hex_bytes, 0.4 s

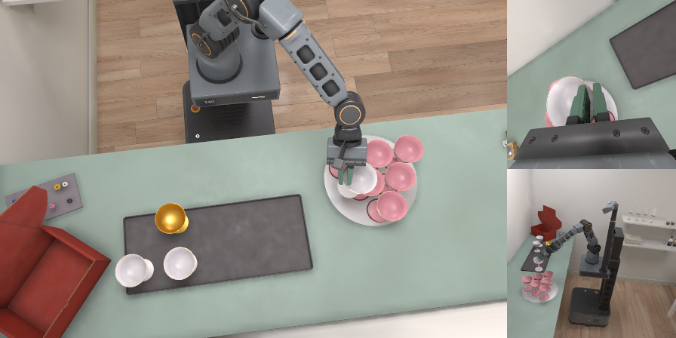R 244 915 227, 8 71 -70, -97 22 10, 9. Base. Camera 1165, 0 96 26, 100 0 0

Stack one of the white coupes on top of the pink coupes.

6383E8669985780670FFF800800800
